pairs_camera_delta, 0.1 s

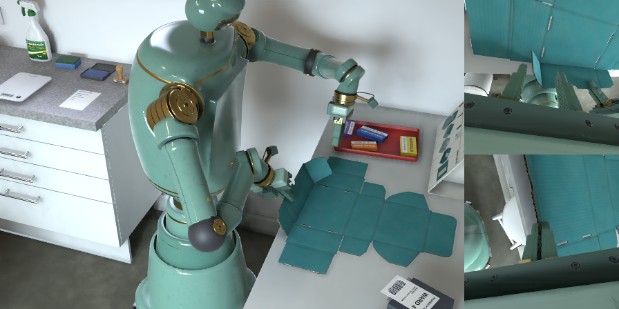R 167 126 1779, 59 49 65, 80 -23 -55, 3. L 325 -46 1861, -11 93 36, -38 30 -88, 45. Base. Camera 1153, -2 -83 -55

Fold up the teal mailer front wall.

R: position x=-13 y=+6 z=+10 rotation rx=-5.0 ry=+6.8 rz=-10.1 grip=-3 | L: position x=+26 y=-34 z=-4 rotation rx=-14.7 ry=-3.8 rz=+8.8
